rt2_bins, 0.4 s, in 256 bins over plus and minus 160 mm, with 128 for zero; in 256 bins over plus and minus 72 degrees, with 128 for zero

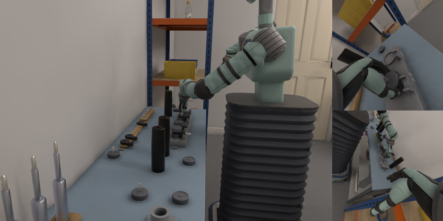R 170 -533 217, 0 0 -100, 70 71 0, 81, tips 13 -8 104, 18 84 106, 3 87 105. L 403 -171 49, 0 0 -100, -35 94 0, 47, tips 13 -7 105, 18 -67 106, 3 -68 106. Base. Camera 280 1314 451, 15 -96 -25, -99 -15 1

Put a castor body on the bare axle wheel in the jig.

0 128 128 128 128 128 128 0 128 128 128 128 128 128 128 128 128 128 128 163 128 128 128 15 128 139 128 128 115 128 128 115 128 128 128 128
